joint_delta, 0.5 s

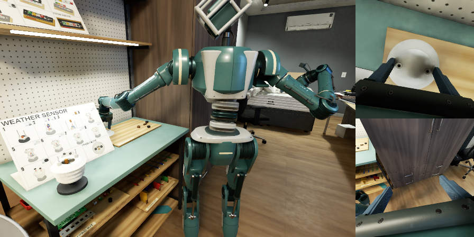R joints -42 41 79 114 113 -89 116, 265 -489 342, 70 48 -53, 66 -72 22, 110. L joints -2 56 17 57 -130 71 21, 314 716 43, 11 18 -98, 83 -55 -1, 89. Torso joints 489. Base. Camera -868 270 504, 95 -5 -31, -5 -100 1

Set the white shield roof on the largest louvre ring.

L503498496494500495499500
